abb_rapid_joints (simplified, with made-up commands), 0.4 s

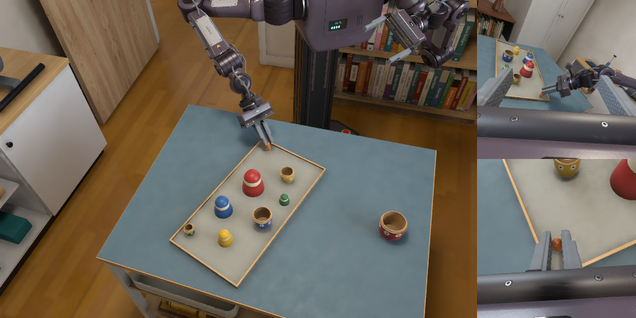R joints 94 120 -112 135 -36 -6 -104, 389 -362 51, 63 23 -74, 34 -94 0, 12. L joints 22 24 3 144 -72 -1 -76, 365 -6 330, 28 -96 -7, -87 -28 41, 110. Torso joints 658. Base. Camera 1288 -590 1071, -64 9 -76, 23 97 -8
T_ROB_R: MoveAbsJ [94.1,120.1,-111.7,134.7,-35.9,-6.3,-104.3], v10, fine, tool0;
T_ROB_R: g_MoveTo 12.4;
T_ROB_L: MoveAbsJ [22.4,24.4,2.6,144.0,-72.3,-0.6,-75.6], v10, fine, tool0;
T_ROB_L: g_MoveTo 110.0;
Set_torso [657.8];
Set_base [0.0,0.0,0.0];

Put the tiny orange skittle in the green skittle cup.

T_ROB_R: MoveAbsJ [95.0,118.8,-104.9,132.4,-41.6,-3.2,-99.8], v100, fine, tool0;
T_ROB_R: g_MoveTo 0.0;
T_ROB_L: MoveAbsJ [22.4,24.4,2.5,143.9,-72.2,-0.7,-75.6], v10, fine, tool0;
